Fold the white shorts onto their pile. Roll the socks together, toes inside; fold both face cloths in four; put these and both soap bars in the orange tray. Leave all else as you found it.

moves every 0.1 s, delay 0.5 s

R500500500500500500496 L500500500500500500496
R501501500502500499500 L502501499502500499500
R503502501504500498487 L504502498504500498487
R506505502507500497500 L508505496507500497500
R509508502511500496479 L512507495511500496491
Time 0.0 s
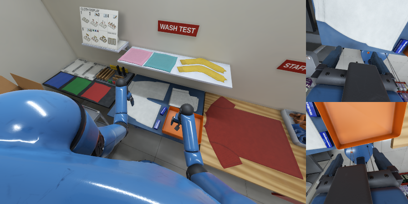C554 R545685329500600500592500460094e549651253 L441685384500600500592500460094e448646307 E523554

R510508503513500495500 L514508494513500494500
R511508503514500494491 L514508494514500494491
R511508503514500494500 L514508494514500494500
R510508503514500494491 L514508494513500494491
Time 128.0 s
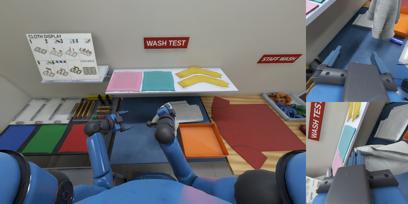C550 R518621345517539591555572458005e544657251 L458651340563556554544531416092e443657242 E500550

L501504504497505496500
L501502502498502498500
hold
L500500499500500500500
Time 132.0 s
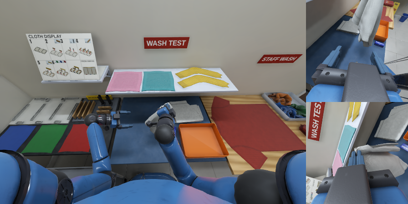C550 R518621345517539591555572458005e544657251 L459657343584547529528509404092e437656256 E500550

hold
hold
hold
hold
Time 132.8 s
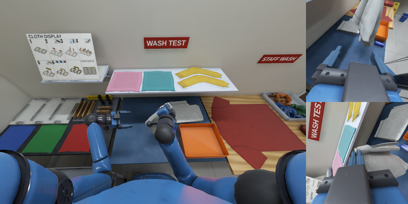C550 R518621345517539591555572458005e544657251 L459657343584547529528509404092e437656256 E500550

hold
hold
hold
hold
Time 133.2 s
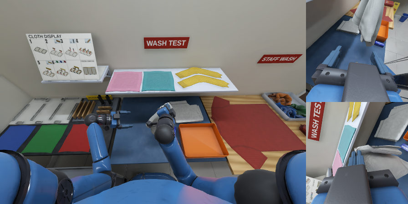C550 R517621345517539591555572458005e544657251 L459657343584547529528509404092e437656256 E500550

hold
hold
hold
hold
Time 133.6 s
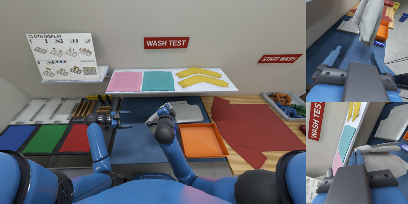C550 R517621345517539591555572458005e544657251 L459657343584547529528509404092e437656256 E500550

hold
hold
hold
hold
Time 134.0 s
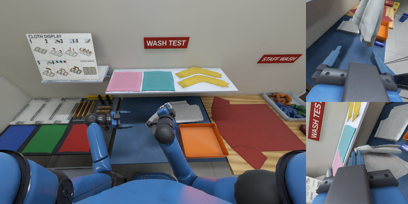C550 R517621345517539591555572458005e544657251 L459657343584547529528509404092e437656256 E500550

hold
hold
hold
hold
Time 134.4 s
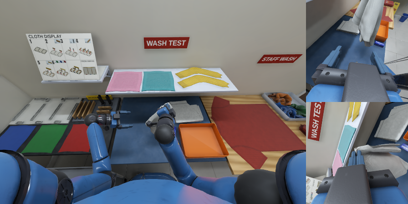C550 R517621345517539591555572458005e544657251 L459657343584547529528509404092e437656256 E500550

hold
hold
hold
hold
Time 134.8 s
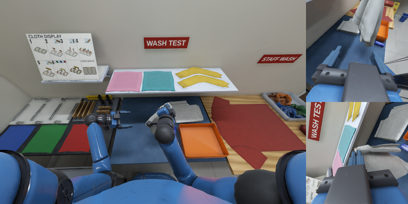C550 R517621345517539591555572458005e544657251 L459657343584547529528509404092e437656256 E500550

hold
hold
hold
hold
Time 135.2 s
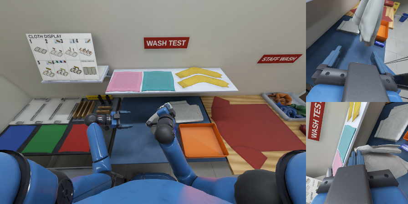C550 R517621345517539591555572458005e544657251 L459657343584547529528509404092e437656256 E500550

hold
hold
hold
hold
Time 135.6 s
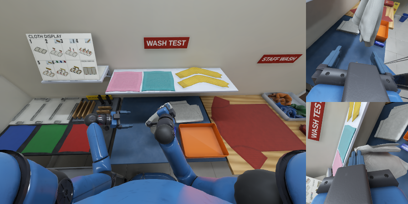C550 R517621345517539591555572458005e544657251 L459657343584547529528509404092e437656256 E500550

hold
hold
hold
hold
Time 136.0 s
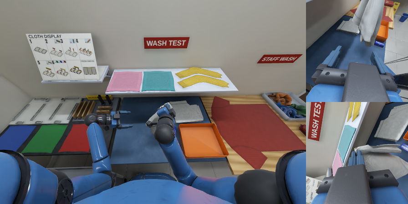C550 R517621345517539591555572458005e544657251 L459657343584547529528509404092e437656256 E500550

hold
hold
hold
hold
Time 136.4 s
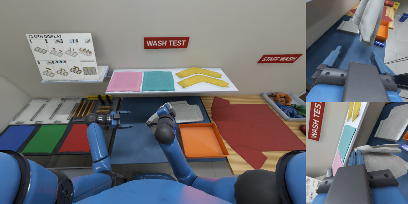C550 R517621345517539591555572458005e544657251 L459657343584547529528509404092e437656256 E500550

hold
hold
hold
hold
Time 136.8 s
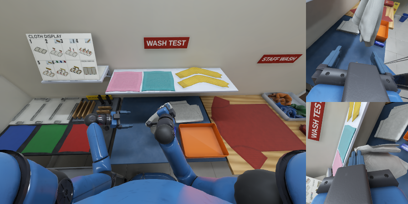C550 R517621345517539591555572458005e544657251 L459657343584547529528509404092e437656256 E500550

hold
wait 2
R499500502500497500500 L500501499500500499500
R498500504500494501500 L499503498
R498500505501491502500 L499505498500500498500
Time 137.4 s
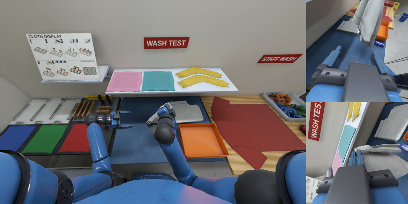C550 R517621345517539591555572458005e544657251 L459657343584547529528509404092e437656256 E500550

R497500506501488502500 L498506498500501497500
R496501507500486503500 L498507497500501497500
R496501507500486503500 L498507497501500497500
R496501506501486503500 L498507497501500497500
R496501505501485503500 L498508497500501497500
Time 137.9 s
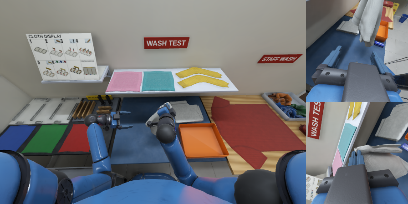C550 R517621345514539591556572460005e544657250 L459657343584546529528509404092e438657256 E500550

R496501503500485503500 L498507497500501497500
R496500502500485503500 L499507497500501497500
R496500501500485503500 L499507498500501497500
R496501500500485503500 L500506499500500497500
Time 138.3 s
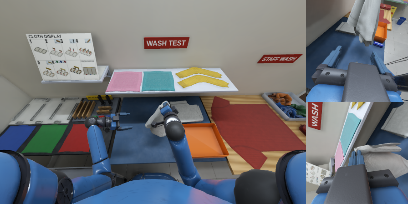C550 R515622349493539592560575472005e547657248 L457661342586542529528508404092e438657254 E500550

R496501499500485503500 L500506499500500497500
R497501498499485503500 L500507499500501498500
R498501497498485503500 L500506500500501498500
R497501496498485503500 L500506500
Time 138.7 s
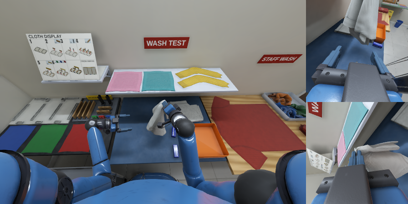C550 R514623351471539588562578486005e549657246 L457664341589537527527507404092e438657253 E500550

R498501496498485502500 L500506500500500499500
R499500495498485502500 L500506499500501498500
R499500494498485502500 L500506499
R499501493498485502500 L500506500500500499500
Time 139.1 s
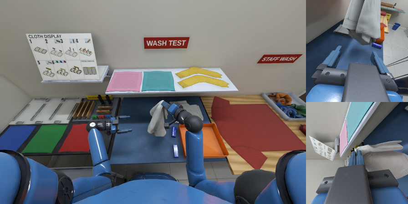C550 R512624351450538578560580499005e549657248 L457667340590533527526506404092e438657253 E500550

R500501492498485503500 L500505500500500498500
R500501491498485503500 L500505499500501498500
R501500491498485502500 L500505499
R501500490498486502500 L500505500500500499500
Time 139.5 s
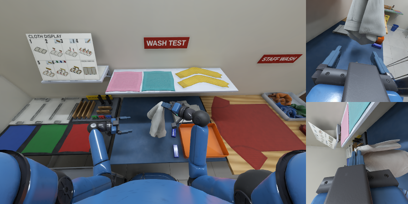C550 R512625349433538563556582510005e550657254 L457670340592531525525505403092e438657253 E500550

R502500490499486502500 L501505500500500498500
R502501490499487502500 L500504500500501498500
R501500491498490502500 L500503499
R501500493499493501500 L500502499
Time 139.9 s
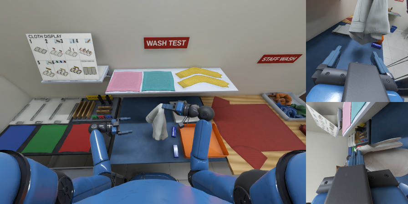C550 R511625346419537545550584520004e552656260 L457673340593529525524505403092e438657254 E500550

hold
hold
hold
hold
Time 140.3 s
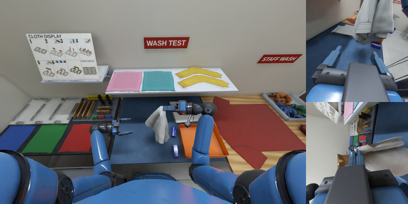C550 R512626341410536526542586528004e554655265 L457675340593526524524504403092e437657254 E500550

hold
hold
R500499499499499501500
hold
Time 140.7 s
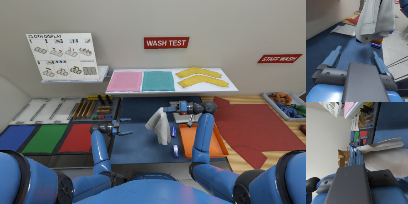C550 R513626340409535520540587530004e554654266 L457676340594526524524504403092e437657254 E500550

R500499500500500500500
hold
hold
hold
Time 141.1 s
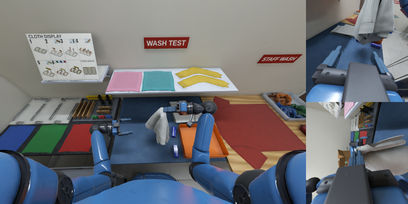C550 R512626340409535520540587530004e554654266 L457676340594526524524504403092e437657254 E500550

hold
hold
hold
hold
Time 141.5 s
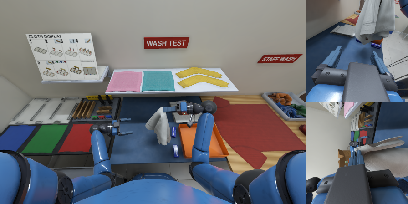C550 R512626340409536519540587529004e554654267 L457676340594526524524504403092e437657254 E500550

hold
hold
hold
hold
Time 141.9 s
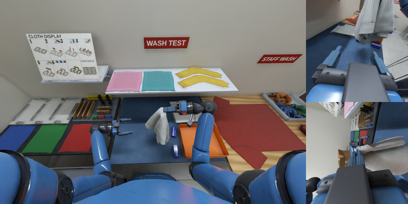C550 R512626340409536519540587529004e554654267 L457676340594526524524504403092e437657254 E500550

hold
hold
hold
hold
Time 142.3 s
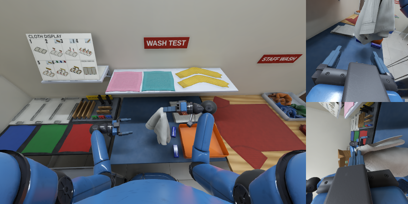C550 R512626340409536519540587529004e554654267 L457676340594526524524504403092e437657254 E500550

hold
hold
hold
hold
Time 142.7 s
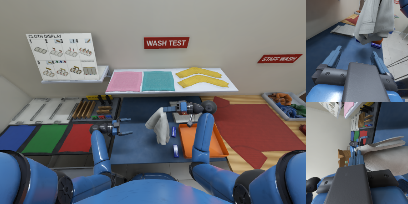C550 R512626340409536519540587529004e554654267 L457676340594526524524504403092e437657254 E500550

hold
hold
hold
hold
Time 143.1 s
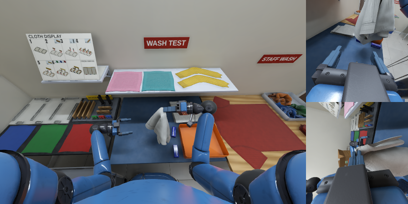C550 R512626340409536519540587529004e554654267 L457676340594526524524504403092e437657254 E500550

hold
hold
hold
hold
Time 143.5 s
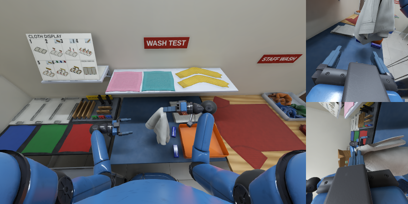C550 R512626340409536519540587529004e554654267 L457676340594526524524504403092e437657254 E500550

L504495496500499500500
L509491491501497501497
L514488486502495502500
L518485485502494502500
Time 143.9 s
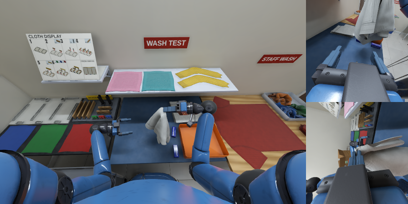C550 R512626340409536519540587529004e554654267 L457676340594526524524504403092e437657254 E500550

L520485486502493502494
L520486488502493503492
L520488491502493503500
L520491494502492503496
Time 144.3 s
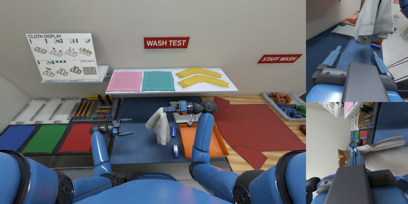C550 R512626340409536519540587529004e554654266 L459674338593527526526504403092e439657250 E500550

L520494496502492503500
L520495497503493502497
L520496498503493502500
L519498500502493503500
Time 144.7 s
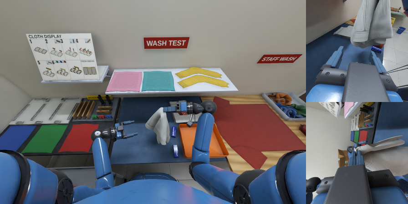C550 R512626340409535519540587529004e554654267 L467668332588530536535509407081e445657237 E500550

L519501503
L519504507501499500497
L518507511
L517508513
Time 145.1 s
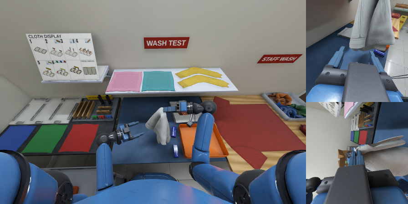C550 R512626340409536519540587529004e554654267 L476664330582532547546514412074e447655225 E500550

L513507513
L509506510
L505503505
hold
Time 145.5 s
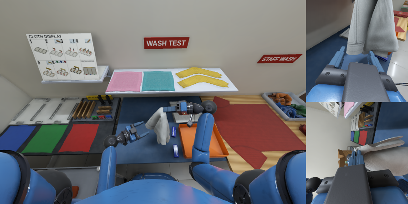C550 R512626340409536519540587529004e554654267 L485665332578533553551517416071e443654221 E500550

hold
hold
hold
hold
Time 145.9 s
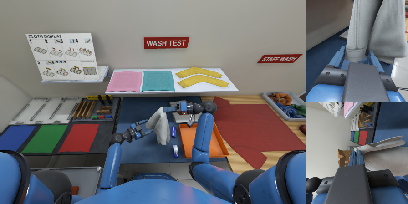C550 R512626340409536519540587529004e554654267 L491668337578533553551517416071e441655226 E500550

hold
hold
L500500499500500500497
L500500499500500500508
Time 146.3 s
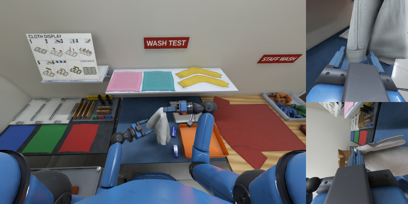C550 R512626340409536519540587529004e554654267 L492668337578533553551517416071e441655227 E500550

hold
L500499500
hold
hold
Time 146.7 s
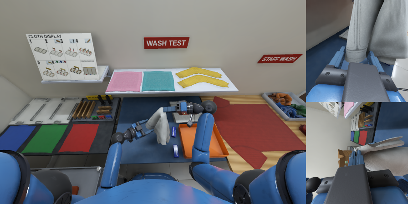C550 R512626340409536519540587529004e554654267 L492669337578533553551517416071e441655226 E500550

hold
hold
hold
hold
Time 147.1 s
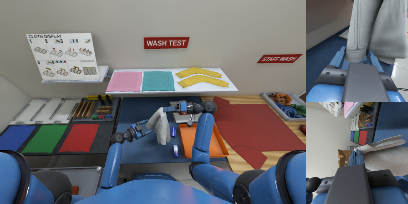C550 R512626340409536519540587529004e554654267 L492669337578533553551517415069e441655226 E500550

hold
hold
L500500500500500500469
hold
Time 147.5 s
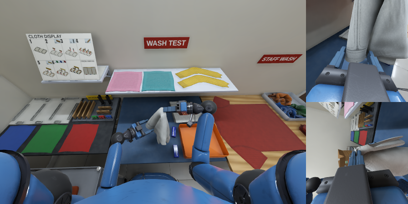C550 R512626340409536519540587529004e554654267 L492668337578533553551517415069e441655226 E500550

hold
hold
hold
hold
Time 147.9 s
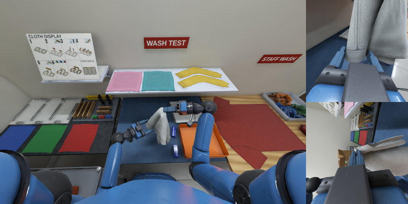C550 R512626340409536519540587529004e554654267 L492668337578533553551517415069e441655226 E500550

hold
hold
L500500499500500500490
L500500499500500500490
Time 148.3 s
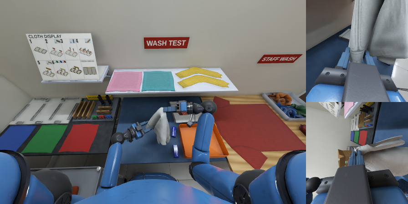C550 R512626340409536519540587529004e554654267 L492669337578533553551517415038e441655227 E500550

L500499500500500500490
L500499500500500500490
L500500500500500500490
L500500499500500500490
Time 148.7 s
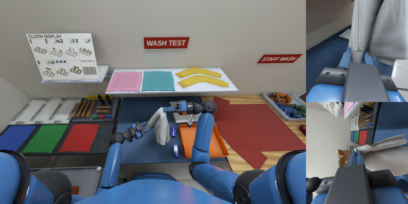C550 R512626340409536519540587529004e554654267 L492669337578533553551517415038e441655227 E500550

L500499499500500500491
L500499500500500500494
L500500500
hold
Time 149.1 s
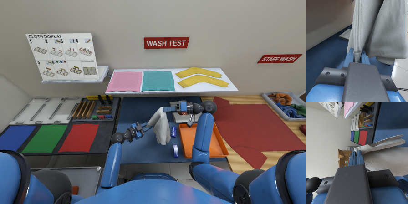C550 R512626340409536519540587529004e554654267 L492668337578533553551517415018e441655227 E500550

hold
hold
hold
hold
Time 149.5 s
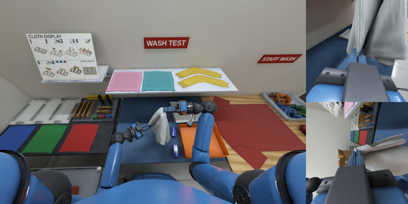C550 R512626340409536519540587529004e554654267 L492668337578533553551517415008e441655226 E500550

hold
hold
hold
hold
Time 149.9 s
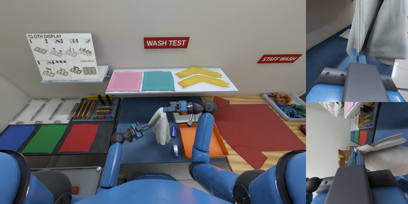C550 R512626340409536519540587529004e554654267 L492669337578533553551517415008e441655226 E500550

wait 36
L500500500500500500506
hold
hold
hold
hold
hold
L499499499
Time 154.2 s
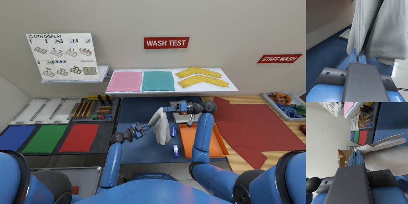C550 R512626340409536519540587529004e554654267 L492669337578533553551517415008e441655227 E500550

L496498497
L493497495
L493496494
L494496495
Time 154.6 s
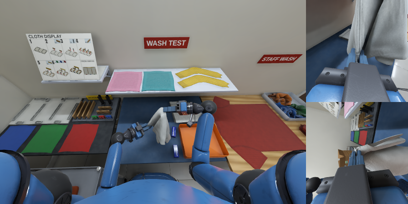C550 R512626340409536519540587529004e554654267 L492669337578533553551517415014e441655227 E500550

L497498497
hold
hold
L500500500500500500493
